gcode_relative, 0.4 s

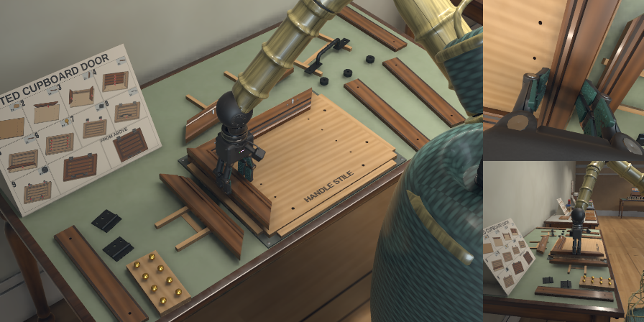R 654 59 54, 0 0 -100, 3 100 0, 58. Base. Camera -317 858 1361, 54 -46 -70, -64 -77 1

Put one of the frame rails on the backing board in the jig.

G91 G1 X-0.4 Y0.0 Z-7.6 A0.0 B0.0 C0.0 S45.8
